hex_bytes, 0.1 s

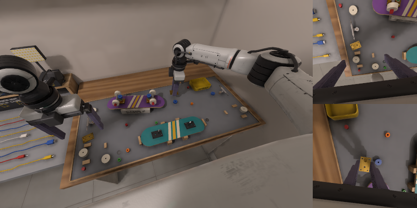R 107 489 482, 0 100 1, 2 1 -100, 33. L -284 401 186, 0 100 0, 96 0 28, 128. Base. Camera 1348, 0 79 62, 100 0 0

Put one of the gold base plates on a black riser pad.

8369047BF8098017B5D26800800800800800800000800800800
